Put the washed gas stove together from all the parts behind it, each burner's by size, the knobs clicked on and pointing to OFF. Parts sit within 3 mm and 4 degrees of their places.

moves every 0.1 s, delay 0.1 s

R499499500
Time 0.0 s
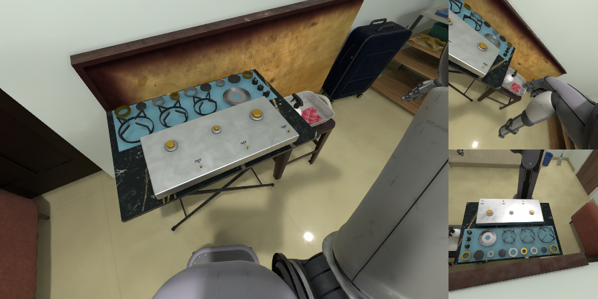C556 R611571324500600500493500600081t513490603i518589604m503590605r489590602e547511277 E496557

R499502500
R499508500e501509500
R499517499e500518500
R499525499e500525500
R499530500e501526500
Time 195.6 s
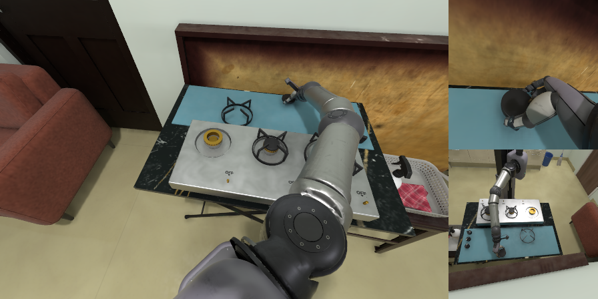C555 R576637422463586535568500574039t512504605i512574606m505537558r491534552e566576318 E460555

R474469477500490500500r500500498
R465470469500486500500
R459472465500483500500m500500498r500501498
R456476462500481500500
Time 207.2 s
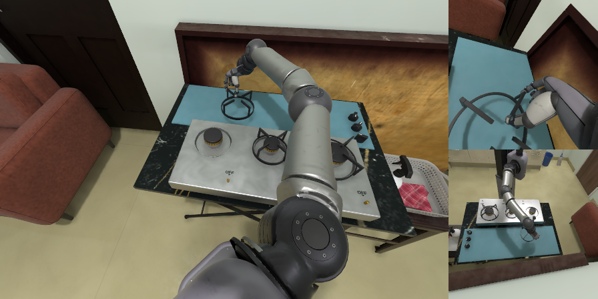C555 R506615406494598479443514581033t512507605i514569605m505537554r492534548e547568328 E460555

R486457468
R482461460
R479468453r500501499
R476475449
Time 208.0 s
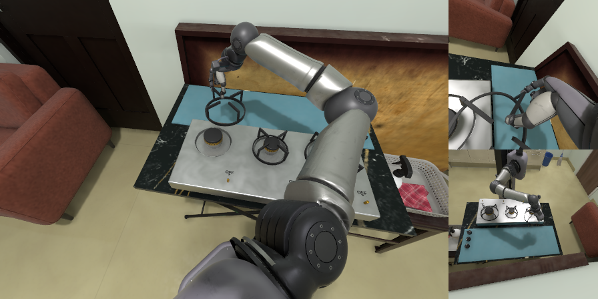C555 R492595376494598480444514582034t513507605i514569605m505538552r492536547e564563320 E460555

R477507452
R481511460
R486514472
R492514482t504529495
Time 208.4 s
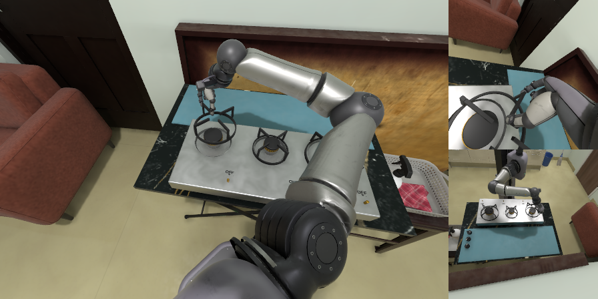C555 R484598360494598479444514581034t513507605i514569605m505538552r492536547e567564318 E460555

R496510491499499500500
hold
hold
hold
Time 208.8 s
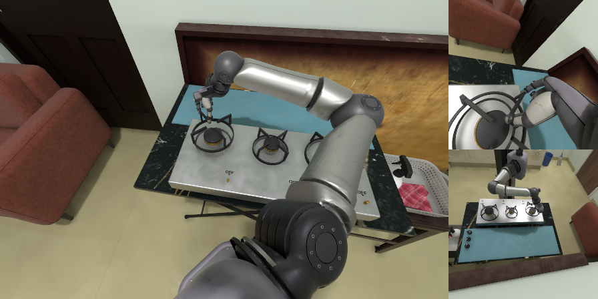C555 R483602357494598479443514581034t514507605i513569605m505538552r492536547e568565318 E460555

R499501501499500500500
R499505502
R500509501
R500512500499500500500
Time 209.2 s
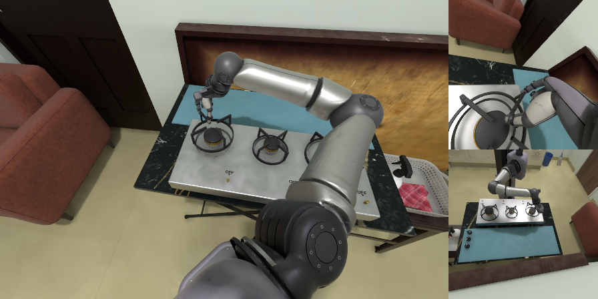C555 R482603357494597478443515581034t514507605i513569605m505538552r492536547e567565318 E460555

R500514499
R500515499
R499513499
R499511499
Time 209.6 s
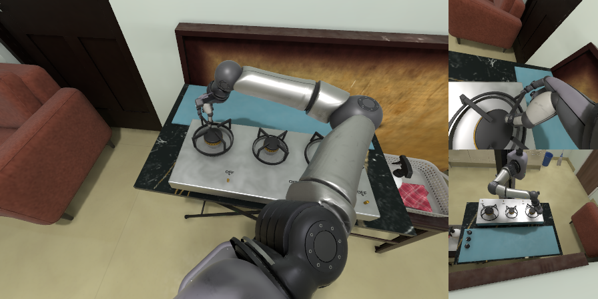C555 R483609357494597477443515581033t514507605i513569605m505538552r492536547e568566318 E460555

R499508499
R500506499t501529494
hold
hold
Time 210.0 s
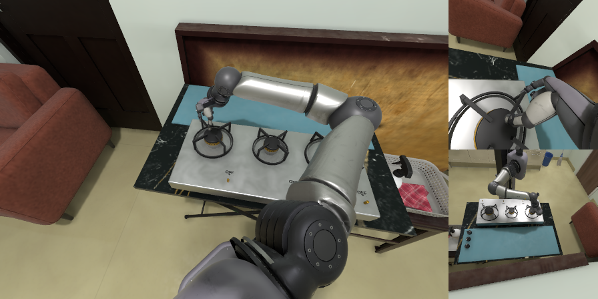C555 R483612357494597477443515581034t514507605i513569605m505538552r492536547e568566318 E460555

hold
Rt501522497i501478496
Rt500508500i500492500
Rt500499500i500501500
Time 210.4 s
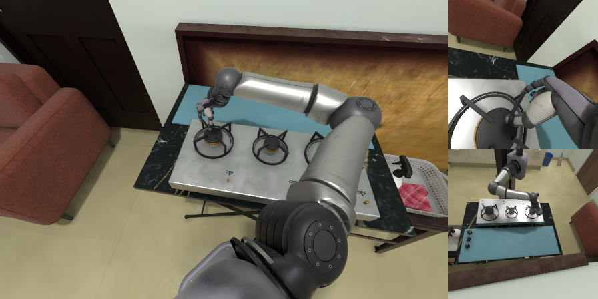C555 R483612357494597477443515581034t514507605i513569605m505538552r492536547e568566318 E460555

Rt500498500i501502500
Rt501497500i501503500
R499497499t500496500i500504500
R499495499t500492500i500509500m500499504r500499504
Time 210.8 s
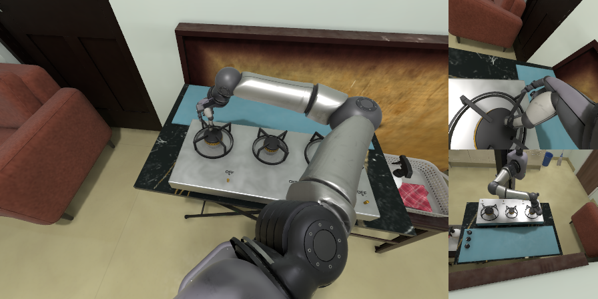C555 R483612357494597477443515581039t514504605i514572606m505538552r492536547e568566318 E460555

R499492499t499494500i499507500m500498506
R500486499t499497500m500499507r500499504
R500481499t499501500m500500505r500499505
R499480499m500501504
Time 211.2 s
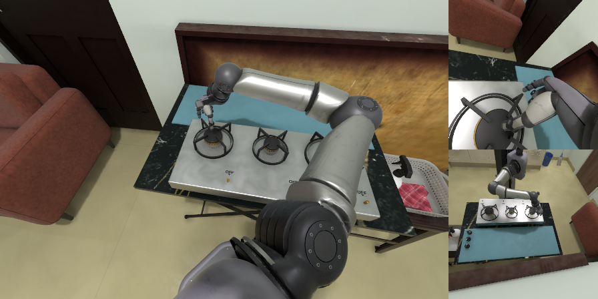C555 R483609357494597477443515581048t513497605i513580606m505536559r492535551e568566318 E460555

R499482499m500500503r500499504
R499489499
hold
R500498500
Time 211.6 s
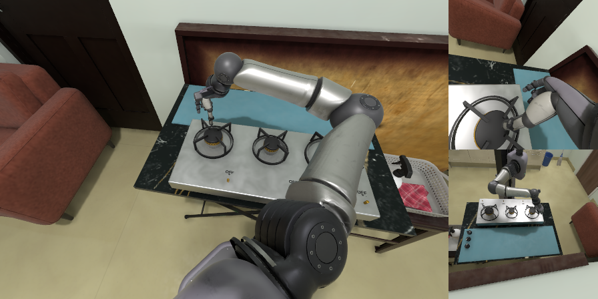C555 R482603357494597477443515581047t513499605i513580606m505536562r492533555e567565318 E460555

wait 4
R499500499
hold
R499500500
R499500500
hold
hold
hold
B498499500
